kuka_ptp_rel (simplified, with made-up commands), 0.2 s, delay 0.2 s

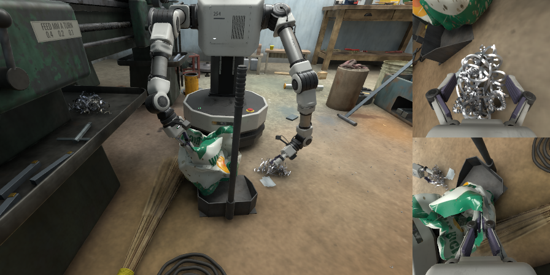R joints 91 -1 55 44 -46 95, 652 -127 284, -2 50 -86, 79 -52 -32, 1. L joints 48 19 51 103 -68 -46, 404 278 42, 38 -73 -57, -80 5 -60, 96. Torso joints 222. Camera 1303 -1 733, -85 -8 -52, -10 100 0

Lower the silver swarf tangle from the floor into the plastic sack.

R: GRIP(0.0)
L: PTP_REL {A1 -0.06, A2 -0.01, A3 -0.09, A4 0.00, A5 -0.01, A6 0.05}
L: GRIP(86.0)
